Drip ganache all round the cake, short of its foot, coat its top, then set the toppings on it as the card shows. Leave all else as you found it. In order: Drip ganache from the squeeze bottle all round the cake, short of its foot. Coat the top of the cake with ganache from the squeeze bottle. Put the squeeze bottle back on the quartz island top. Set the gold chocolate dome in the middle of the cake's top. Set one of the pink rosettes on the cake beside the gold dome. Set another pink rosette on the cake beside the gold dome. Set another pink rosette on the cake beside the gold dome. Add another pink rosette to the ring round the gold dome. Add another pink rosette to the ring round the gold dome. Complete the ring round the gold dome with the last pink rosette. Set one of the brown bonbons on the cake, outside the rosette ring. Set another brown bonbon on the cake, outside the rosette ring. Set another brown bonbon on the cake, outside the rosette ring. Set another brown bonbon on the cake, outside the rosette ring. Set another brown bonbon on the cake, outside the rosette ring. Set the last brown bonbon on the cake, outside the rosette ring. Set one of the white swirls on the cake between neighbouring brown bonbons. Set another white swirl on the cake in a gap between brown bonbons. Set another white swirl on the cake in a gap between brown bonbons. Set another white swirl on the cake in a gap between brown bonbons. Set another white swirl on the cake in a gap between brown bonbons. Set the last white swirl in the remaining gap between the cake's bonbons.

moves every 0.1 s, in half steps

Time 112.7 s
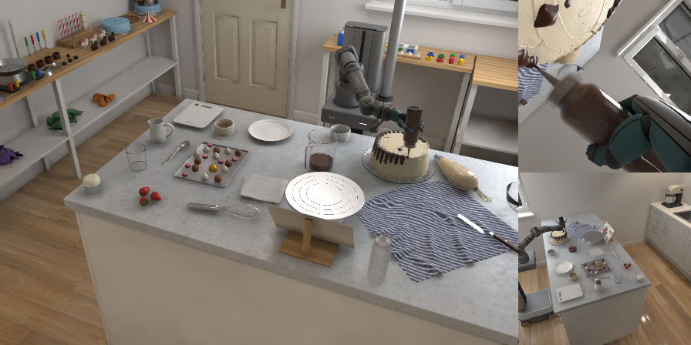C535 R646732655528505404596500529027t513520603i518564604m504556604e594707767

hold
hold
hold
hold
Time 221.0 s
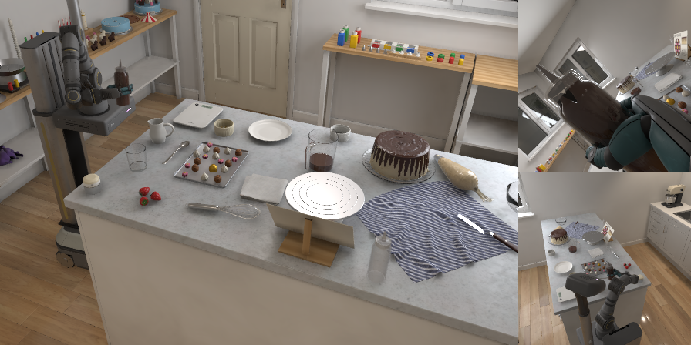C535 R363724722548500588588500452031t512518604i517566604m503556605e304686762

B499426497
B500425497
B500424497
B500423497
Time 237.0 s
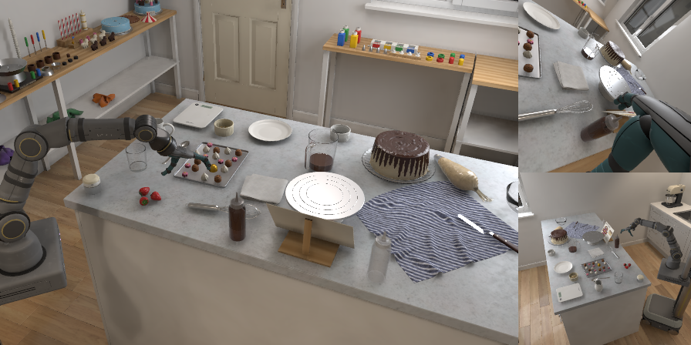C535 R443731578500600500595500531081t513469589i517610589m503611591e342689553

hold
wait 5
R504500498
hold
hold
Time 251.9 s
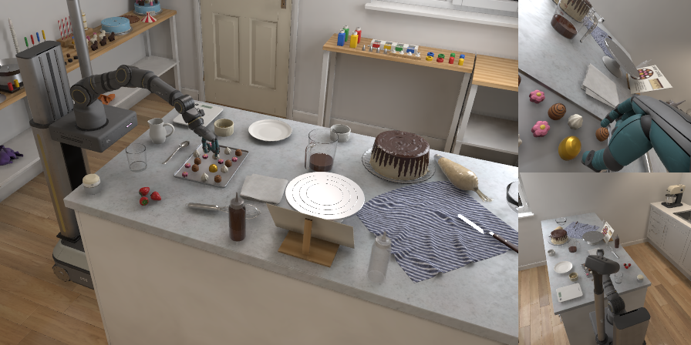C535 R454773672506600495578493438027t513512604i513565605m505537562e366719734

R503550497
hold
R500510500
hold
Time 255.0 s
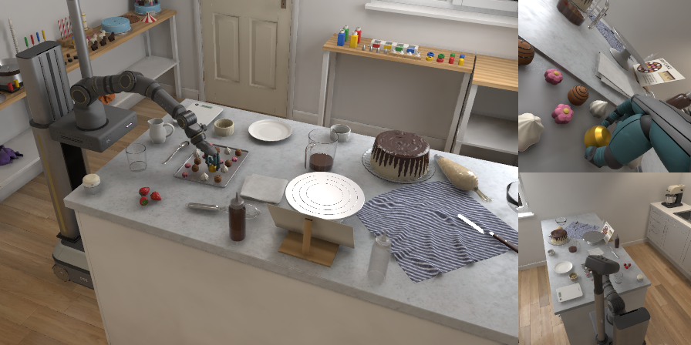C535 R455788673507600495577491437019t513517604i513561605m505537557e368724734

hold
Rt500506499i500494499m500500499
R499496498
R499476498
R500452500
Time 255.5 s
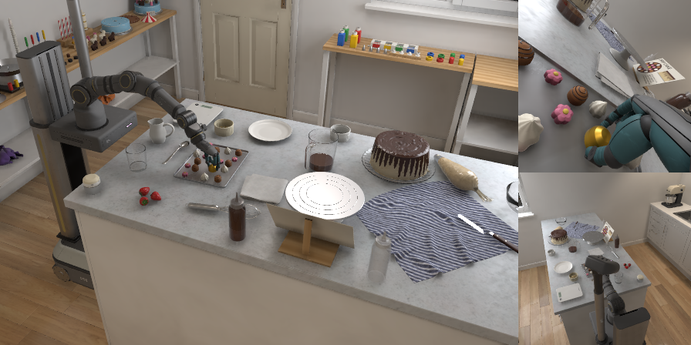C535 R455788673507600495577491437019t513518604i512561605m505537556e368724734

R497418508500498500500
R496392519501496502500
R489380540501490502500t500507499i501494499
R484380562501484502500
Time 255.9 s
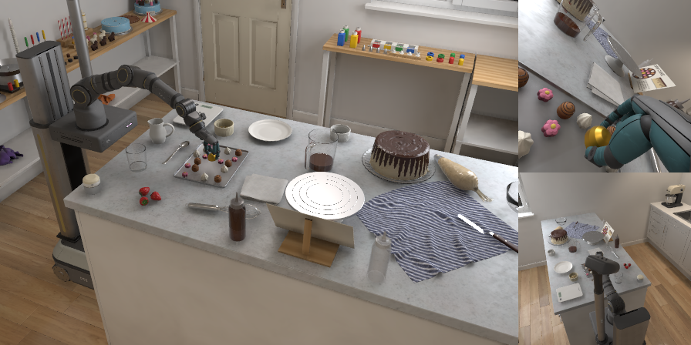C535 R455773675507600495578492438019t513518604i512561605m505537556e366717736

R479392586501478502500i501493499m500500499e459412551
R475402601502474504500e451414557
R471414612502470504500e446418555
R470424619503466503500t501507499
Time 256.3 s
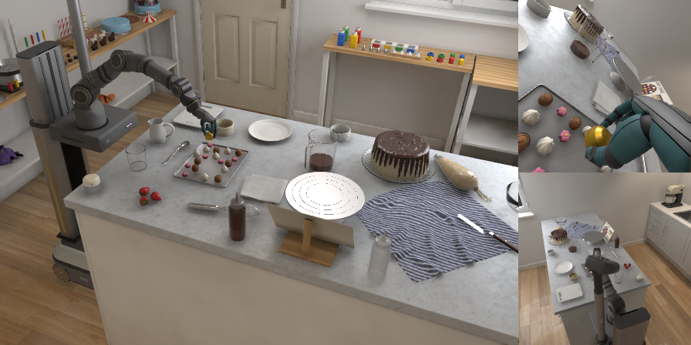C535 R451757690506600496585493449018t513518604i512561605m505537555e359703745

R468432624503464503500
R467438628502462505500m500501499
R467442628502462505500
R468446630502460505500
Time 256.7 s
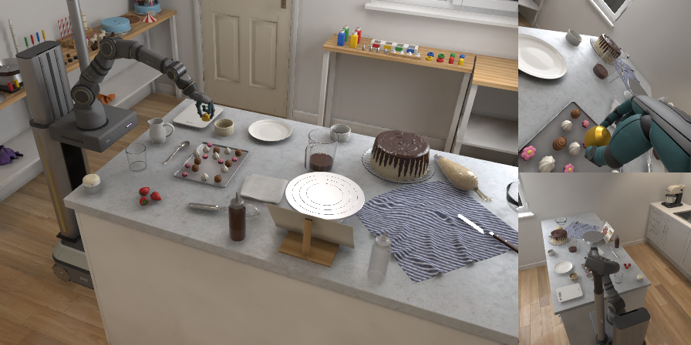C535 R446747710505600498594495466019t513518604i512561605m505538554e348693751

R466452631502460505500
R467454633502460504500
R466458635502462504500
R468460635502464504500
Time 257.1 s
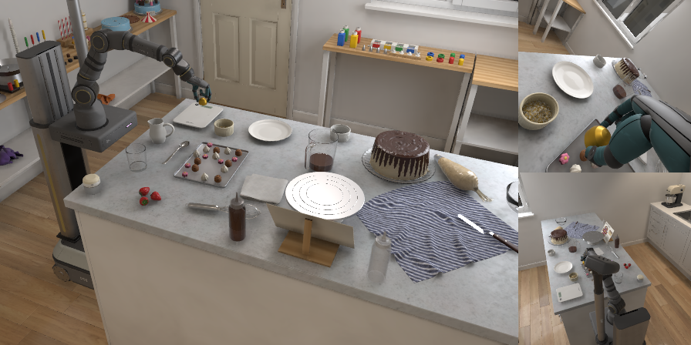C535 R441740730503600499599497487019t513518604i512561605m505538554e339687755

R466464635500464504500
R466466635500466504500
R468468635502470504500
R469470628502474504500
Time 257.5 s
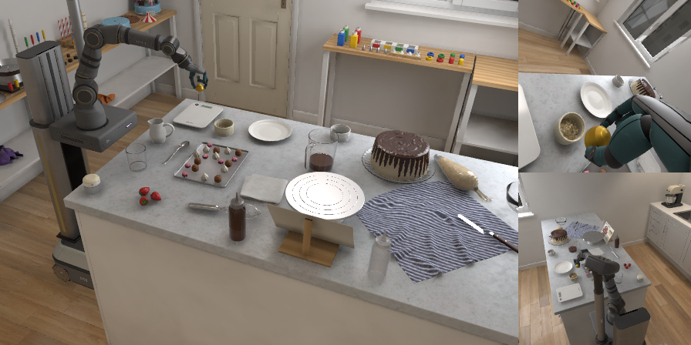C535 R436735752501600500600499505019t513518604i512561605m505538554e332684757

R473476611502480504500
R477482587501486502500
R485488555
hold
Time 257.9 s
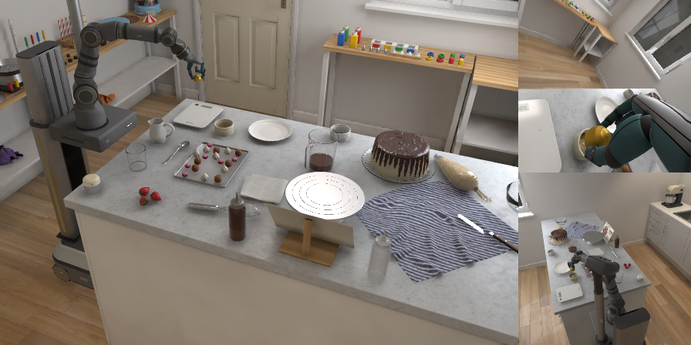C535 R432731767500600500599500514019t513518604i512561605m505538554e328683759

hold
hold
hold
hold
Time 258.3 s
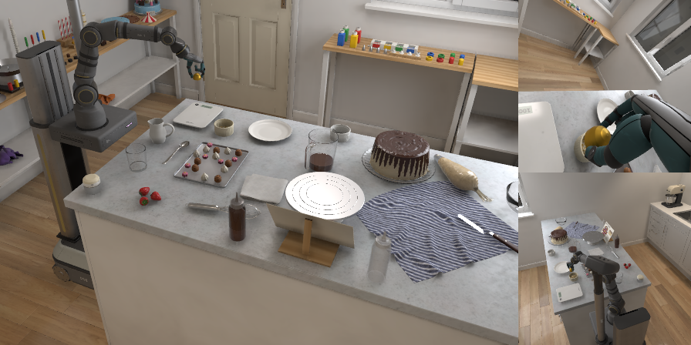C535 R432731769500600500599500515019t513518604i512561605m505538554e328683759

B498503497
B496507493
B493513487
B490518482
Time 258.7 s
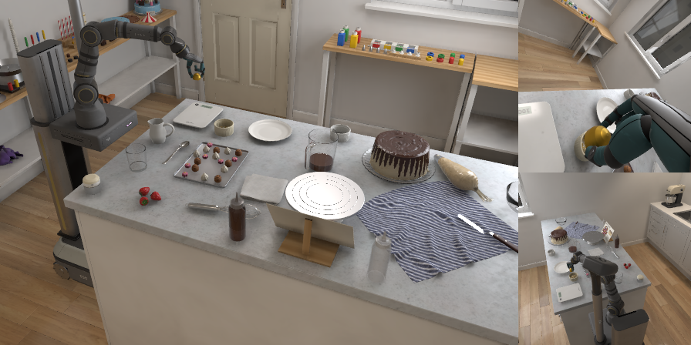C535 R432731769500600500599500512019t513518604i512561605m505538554e328683761

Rt499507499i501492499 B487523477
B484528472
B481533467
B479538463
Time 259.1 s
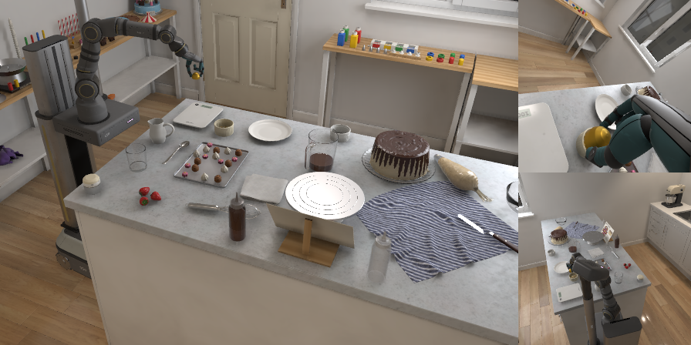C535 R430731772500600500600500503019t512517604i513560606m505538554e326683772

B477543458
B475547454
B474550450
B472554447
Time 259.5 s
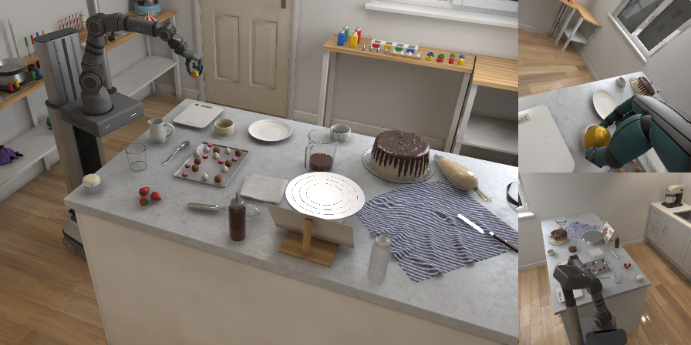C535 R429731776500600500599500489019t512517604i513560606m505538554e326683790

B470557444
Rt501508499 B469560442
B468562439
B467564437
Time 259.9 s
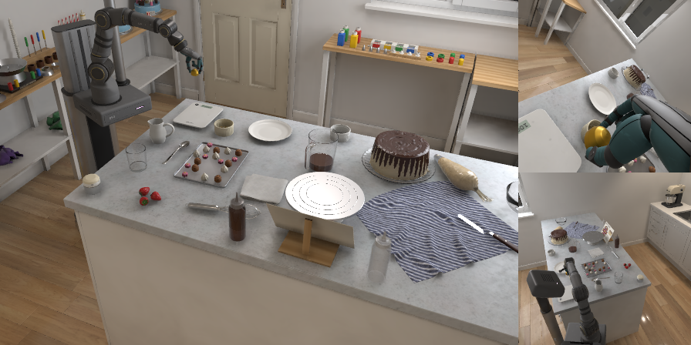C535 R429731781500600500596500472019t512518605i513560606m505538554e329683813

B466566436
B466567435
B466567434
B466567434
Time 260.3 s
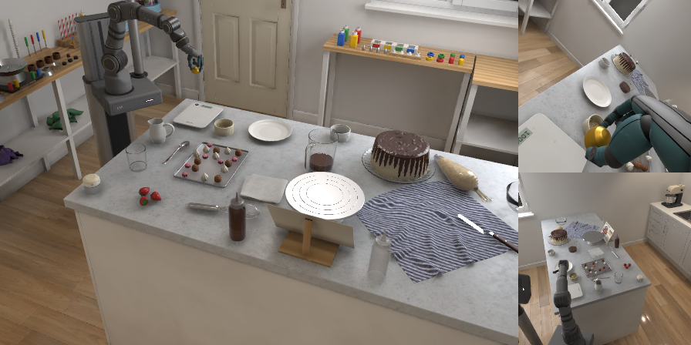C535 R429731787500600500589500454019t512518605i513560606m505538554e338683837

B466567435
B466566436
B467565437
B468563438
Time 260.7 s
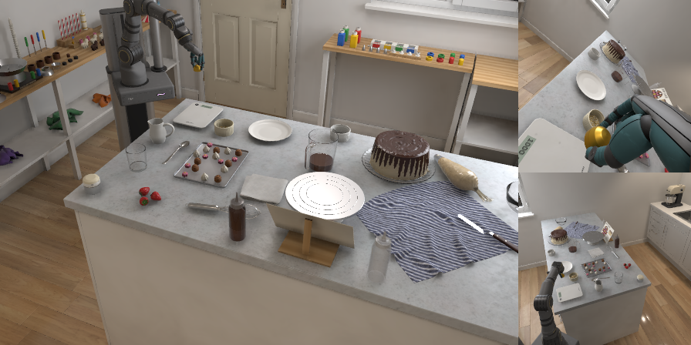C535 R431731793500600500579500438019t512518605i513560606m505538554e350683859

B469561440
Rt502508499 B469558443
B471555446
B473551449
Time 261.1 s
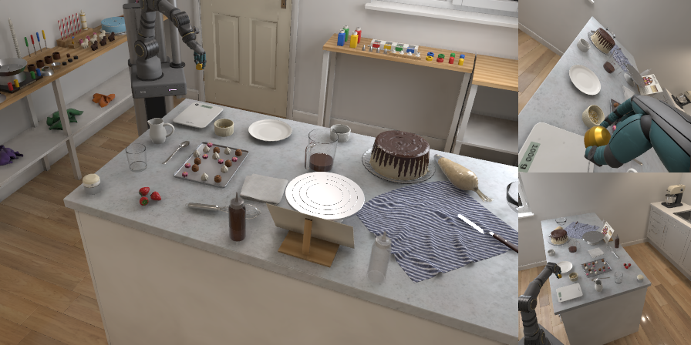C535 R433731798500600500567500426019t513518605i513560606m505538554e365683877

B475548453
B476544457
B478540461
B481535465
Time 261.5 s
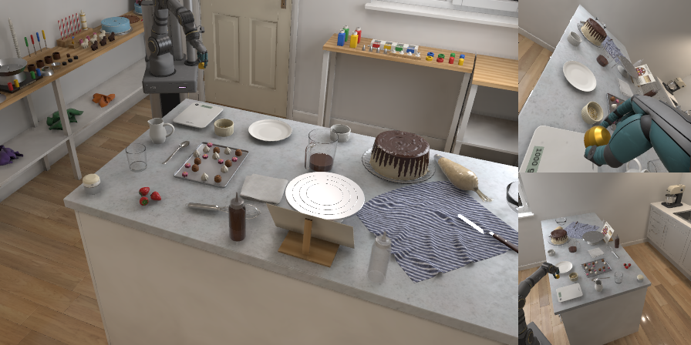C535 R435731801500600500558500418019t513518605i513560606m505538554e378683888

B484530470
B486525475
B489520480
B492515485
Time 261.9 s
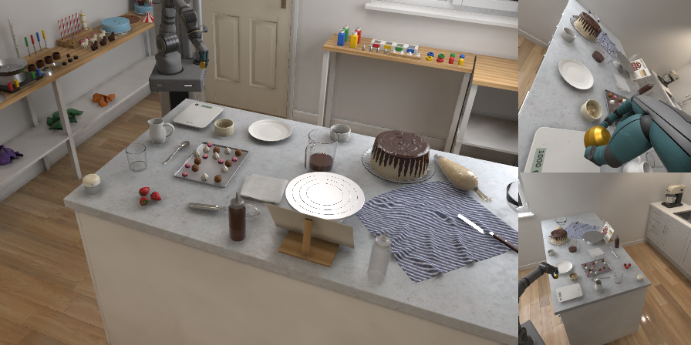C535 R436731803500600500552500414019t513518605i513560606m505538554e387683894

B495509490
B497504496
hold
hold
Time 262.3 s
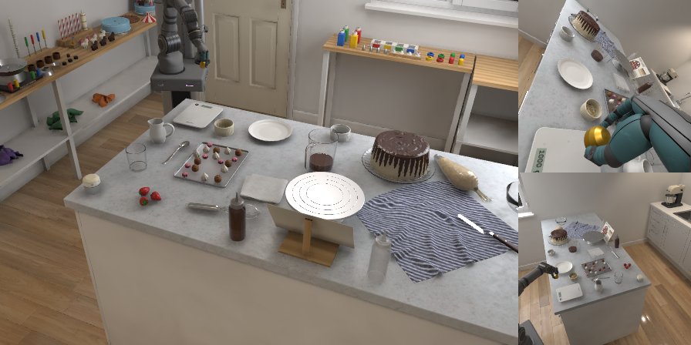C535 R436731803500600500551500414019t513518605i513560606m505538554e389683895

hold
hold
B500502500
B501506499
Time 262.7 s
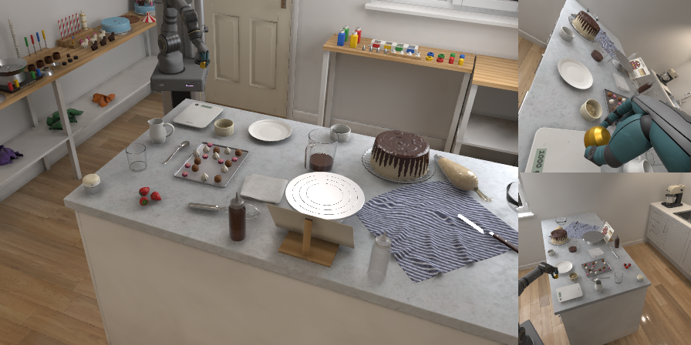C535 R437731803500600500551500414019t513518605i513560606m505538554e389683895

B502510498
B502515497
Rt499507498 B503520496
B504524495
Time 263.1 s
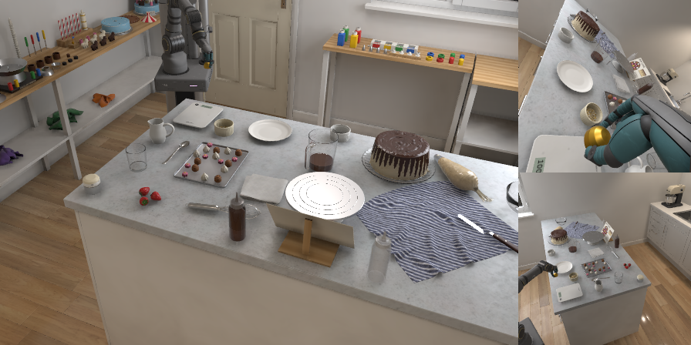C535 R443731801500600500550500413019t513518605i513560606m505538554e394683894

B504528495
B504532494
B505536493
B507540492
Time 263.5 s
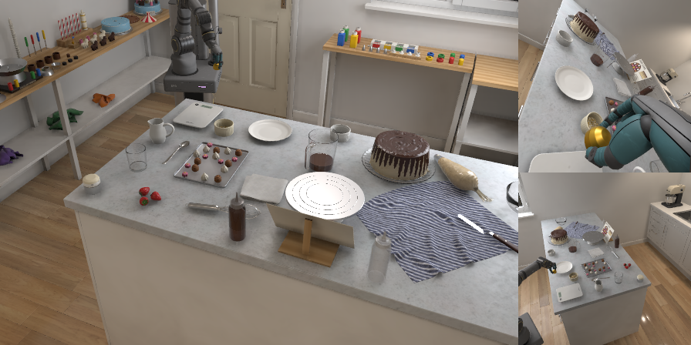C535 R454731797500600500548500412019t512518604i513560606m505538554e407683892

B507544491
B508548491
Rt501508499 B508551490
B509554489
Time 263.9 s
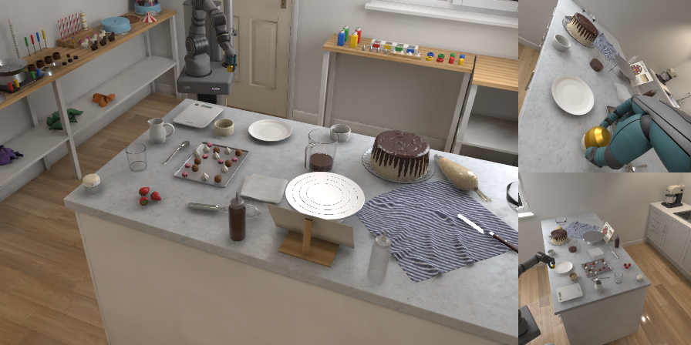C535 R471731791500600500546500411019t512518604i513560606m505538554e426683887

B509557489
B509561489
B510563488
B511565487
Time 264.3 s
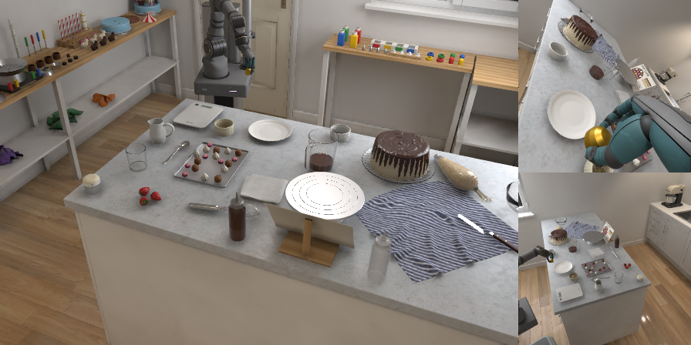C535 R493731783500600500542500409019t512518604i513560606m505538554e450683881

B511568487
B511570486
B511572486
B512573486
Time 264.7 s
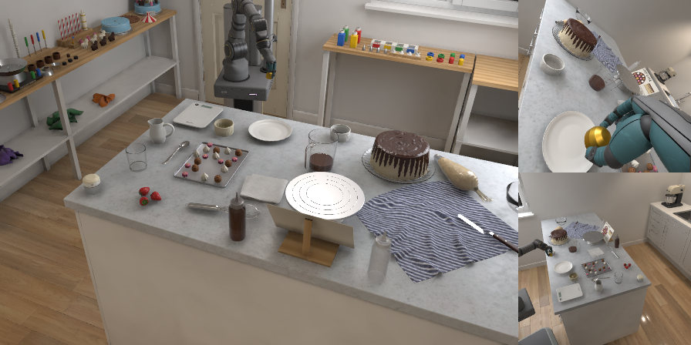C535 R516731773500600500539500408019t512518604i513560606m505538554e478683873

B512574486
B512575485
B512576485
B512576485
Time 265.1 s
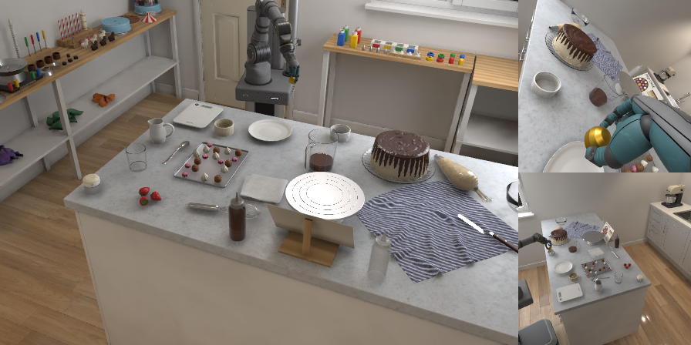C535 R542731761500600500535500406019t512518604i513560606m505538554e507683862

B512576485
B512576485
B513576485
B513575486
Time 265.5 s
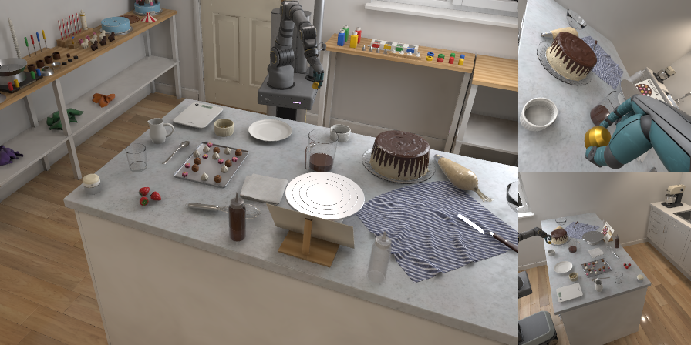C535 R566731748500600500530500405019t512518604i513560606m505538554e536683851

B512574486
Rt502507499 B511573486
B511571486
B511570486
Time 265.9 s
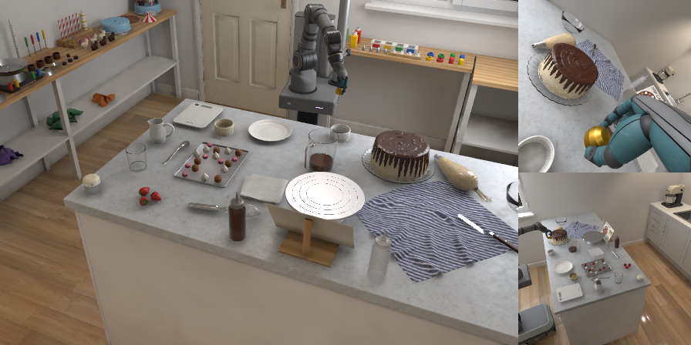C535 R590731735500600500527500404019t513518604i513560606m505538554e564683838

B511568487
B511566487
B510563488
B510560488
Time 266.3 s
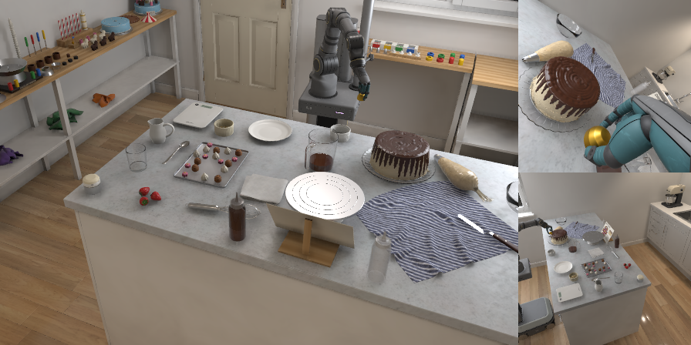C535 R610731721500600500523500403019t514517604i513560606m505538554e589683826

B509557489
B509555489
B508552490
B507548491
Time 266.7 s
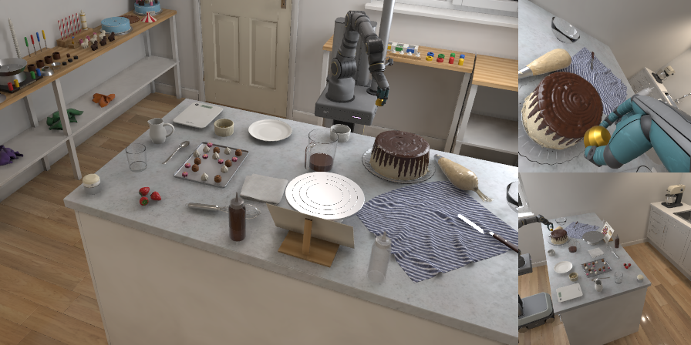C535 R626731710500600500520500402019t514517604i513560606m505538554e609683815

B507544491
Rt499507499 B506540492
B506536493
B505532494
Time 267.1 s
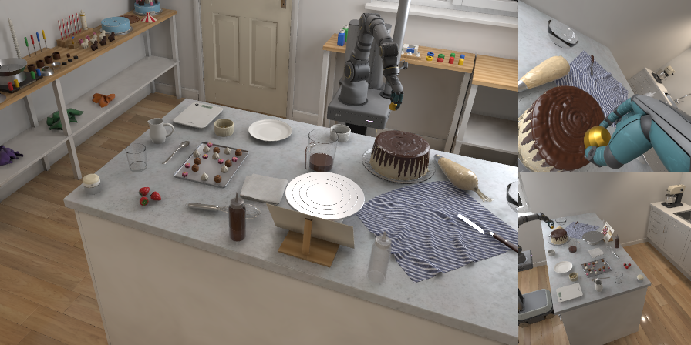C535 R638731702500600500518500402019t513517604i513560606m505538554e623683806

B504528494
B503524495
B503520496
B503515497
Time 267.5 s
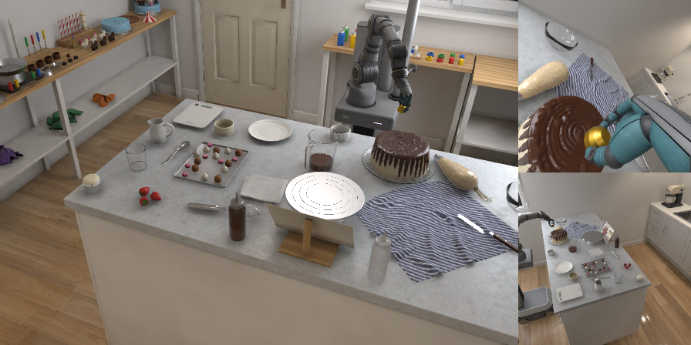C535 R644731697500600500516500401019t512517604i513560606m505538554e632683801

B502511498
B501506499
hold
hold
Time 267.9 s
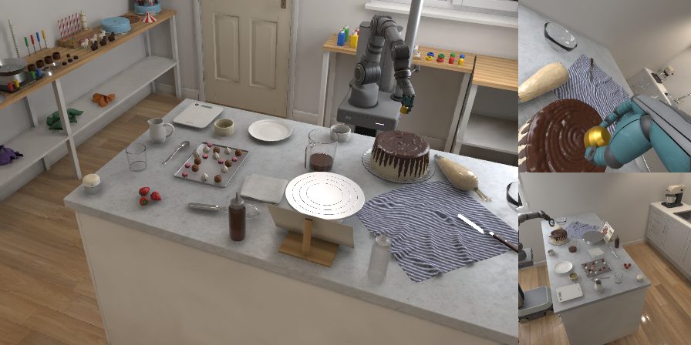C535 R646731695500600500516500401019t512517604i513560606m505538554e635683799

hold
hold
R497508484
R496520467497502499500
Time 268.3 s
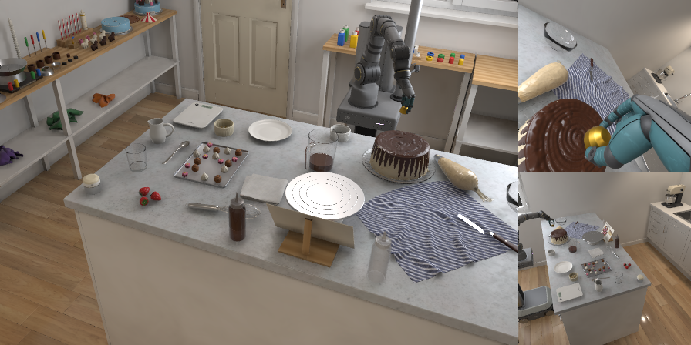C535 R646731695500600500516500401019t512517604i513560606m505538554e635683799

R493542446493504499500
R495562434488508499500
R496586436487508499500
R495600445487508499500
